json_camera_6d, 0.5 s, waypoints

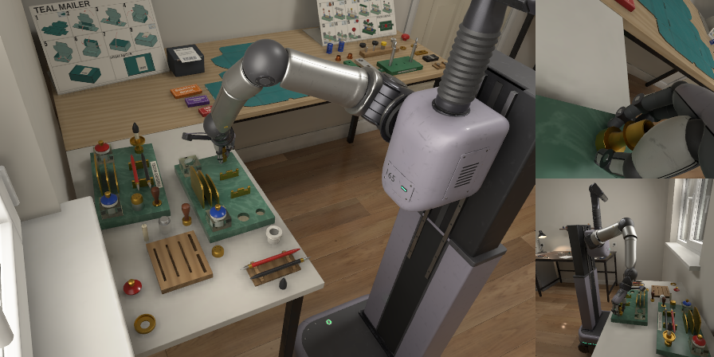R -132 -64 1311, -6 76 65, 18 -63 75, 18, tips 14 24 104, 20 55 106, 4 54 105, -8 36 47. Base. Camera 854, 6 -76 -65
{"arm": {"position": [-0.132, -0.064, 1.311], "rotation": [-0.981, -0.164, 0.101, 0.183, -0.631, 0.754], "gripper": 0.018, "thumb": [0.014, 0.024, 0.104], "index": [0.020, 0.055, 0.106], "middle": [0.004, 0.054, 0.105], "ring": [-0.008, 0.036, 0.047]}, "base": [0.000, 0.000, 0.000]}

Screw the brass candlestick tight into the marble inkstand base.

{"arm": {"position": [-0.132, -0.064, 1.312], "rotation": [-0.240, -0.641, 0.730, 0.969, -0.114, 0.218], "gripper": 0.004, "thumb": [0.014, 0.045, 0.097], "index": [0.018, 0.043, 0.102], "middle": [0.005, 0.043, 0.101], "ring": [-0.008, 0.034, 0.049]}, "base": [0.000, 0.000, 0.000]}
